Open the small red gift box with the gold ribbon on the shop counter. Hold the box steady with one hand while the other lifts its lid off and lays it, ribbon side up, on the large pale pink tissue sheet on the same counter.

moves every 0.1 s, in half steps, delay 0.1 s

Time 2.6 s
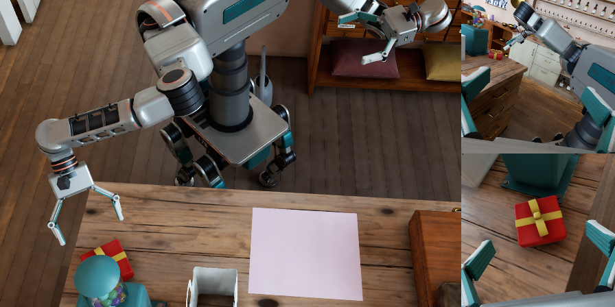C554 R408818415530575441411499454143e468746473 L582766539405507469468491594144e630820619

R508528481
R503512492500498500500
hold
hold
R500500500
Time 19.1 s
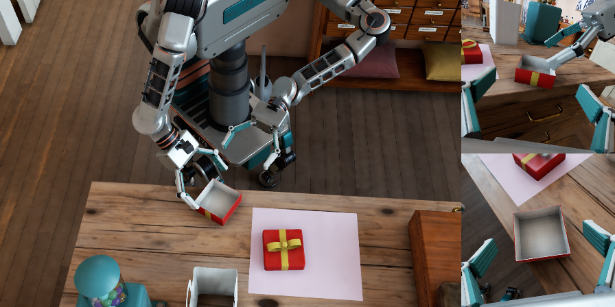C554 R483826455557574464448499415136e471703508 L508827483447514416415500553130e611790578

hold
hold
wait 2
R507516493500500500494
R517532488500500500486
R524550482
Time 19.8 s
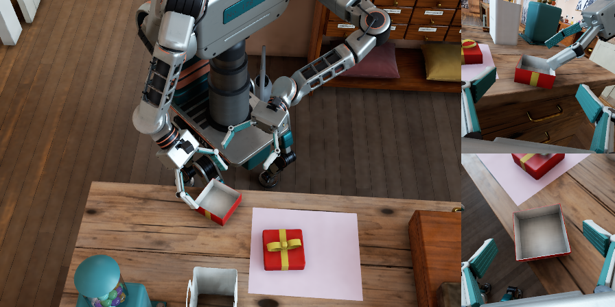C554 R483826455557574464447500415136e472703508 L508827483447514416415500553130e611790578

R530560479500500500485
R526554481
R521542486
R513526493
R506514497500502500500
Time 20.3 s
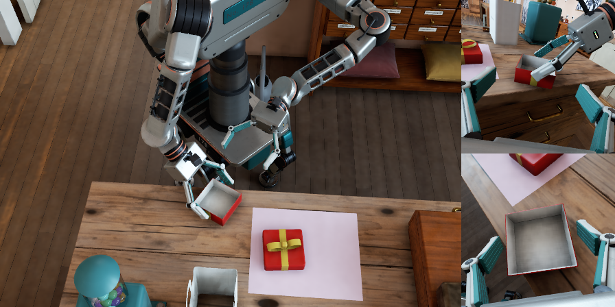C554 R488836451557574465447500415122e475710500 L508827483447514416415500553130e611790578

hold
R500502500500500500474
R500500500500500500500
hold
hold
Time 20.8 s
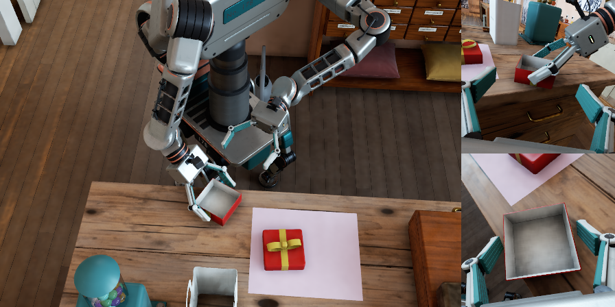C554 R489838451557574464447500415118e475712498 L508827483447514416415500553130e611790578

hold
hold
R500496500500500500495
R498480498
R491464493500502500500
